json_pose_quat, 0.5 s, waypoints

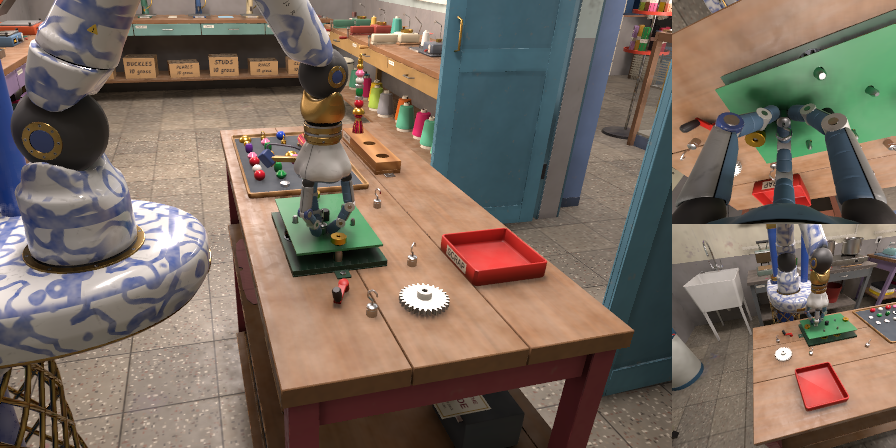R 418 44 906, 0 1 -100, 76 65 1, 14, tips 0 -15 147, 12 7 147, -13 8 147. Base. Camera 219 -740 1300, 25 87 -44, 96 -27 2
{"arm": {"position": [0.418, 0.044, 0.906], "rotation": [0.001, -0.419, -0.908, -0.005], "gripper": 0.014, "thumb": [0.000, -0.015, 0.147], "index": [0.012, 0.007, 0.147], "middle": [-0.013, 0.008, 0.147]}, "base": [0.000, 0.000, 0.000]}

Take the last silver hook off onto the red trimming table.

{"arm": {"position": [0.418, 0.044, 0.911], "gripper": 0.008, "thumb": [0.000, 0.005, 0.135], "index": [-0.011, -0.006, 0.130], "middle": [0.012, -0.007, 0.130]}}
